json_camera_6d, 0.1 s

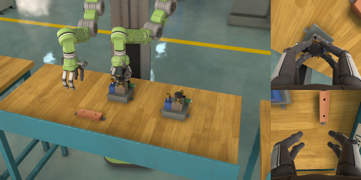R -312 -39 1499, 2 82 57, -34 54 -76, 69, tips 18 -42 147, 18 43 147, -18 43 147, -18 -43 147. L -77 -64 1599, 1 82 58, -96 17 -21, 22, tips 20 20 145, 18 -19 146, -18 -18 145, -18 19 145. Base. Camera 991, -2 -82 -57
{"right": {"position": [-0.312, -0.039, 1.499], "rotation": [0.939, 0.182, -0.293, -0.344, 0.545, -0.765], "gripper": 0.069, "thumb": [0.018, -0.042, 0.147], "index": [0.018, 0.043, 0.147], "middle": [-0.018, 0.043, 0.147], "ring": [-0.018, -0.043, 0.147]}, "left": {"position": [-0.077, -0.064, 1.599], "rotation": [0.272, 0.551, -0.789, -0.962, 0.168, -0.215], "gripper": 0.022, "thumb": [0.020, 0.020, 0.145], "index": [0.018, -0.019, 0.146], "middle": [-0.018, -0.018, 0.145], "ring": [-0.018, 0.019, 0.145]}, "base": [0.000, 0.000, 0.000]}

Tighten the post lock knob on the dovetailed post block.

{"right": {"position": [-0.312, -0.039, 1.499], "rotation": [0.939, 0.182, -0.293, -0.344, 0.545, -0.765], "gripper": 0.069, "thumb": [0.018, -0.042, 0.147], "index": [0.018, 0.042, 0.147], "middle": [-0.018, 0.043, 0.147], "ring": [-0.018, -0.043, 0.147]}, "left": {"position": [-0.077, -0.065, 1.600], "rotation": [0.633, 0.438, -0.638, -0.774, 0.373, -0.512], "gripper": 0.039, "thumb": [0.019, 0.029, 0.146], "index": [0.018, -0.028, 0.146], "middle": [-0.018, -0.028, 0.146], "ring": [-0.018, 0.028, 0.146]}, "base": [0.000, 0.000, 0.000]}
